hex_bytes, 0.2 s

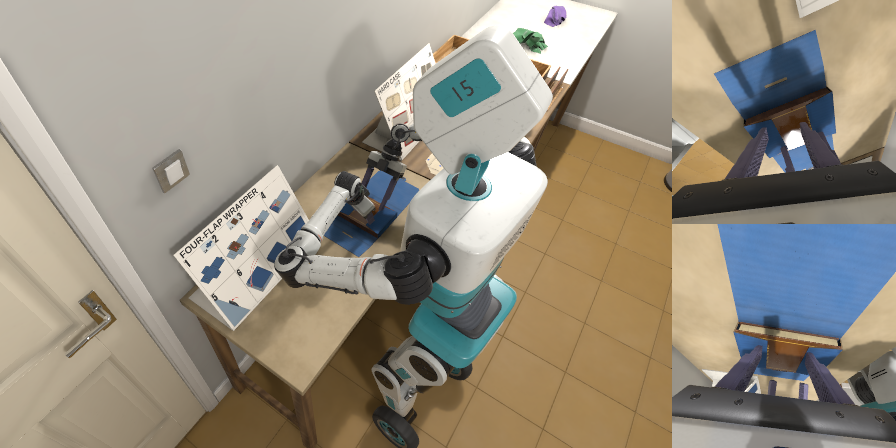R 124 1164 1064, -35 80 -48, 81 0 -59, 80. L 94 1140 986, 24 91 35, -65 -12 75, 60. Base. Camera 1207, 0 77 64, 100 0 0

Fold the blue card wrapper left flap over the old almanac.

8008008008008008006088F08107888B1875ABD883800800800
